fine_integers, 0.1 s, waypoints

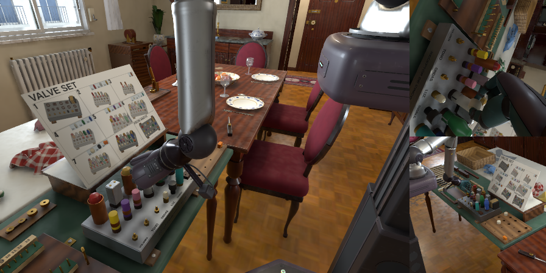R 500 150 159, 47 -62 -63, 60 75 -29, 6, tips 15 33 124, 15 61 125, 7 45 62, -10 42 56, -22 42 51. Base. Camera 183 541 558, 34 -81 -49, -92 -40 2
50033,14963,15926,6259,22661,-6805,557,1507,3270,12384,1545,6120,12494,686,4535,6244,-1044,4233,5587,-2183,4152,5109,0,0,0

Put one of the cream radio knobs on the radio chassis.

49922,10579,19347,10708,22782,-7538,0,1610,4331,12139,1689,5071,12142,682,4456,6321,-1068,4260,5556,-2109,4066,5171,-17,-20,-9
